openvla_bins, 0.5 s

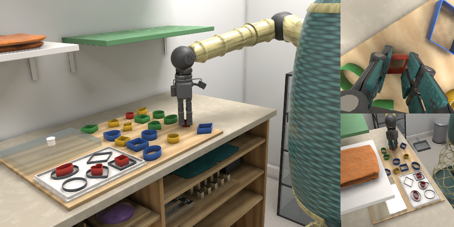R 57 21 1293, 5 95 31, -1 31 -95, 26. Camera 469, -4 -95 -31

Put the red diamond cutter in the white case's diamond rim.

92 114 88 125 83 114 50
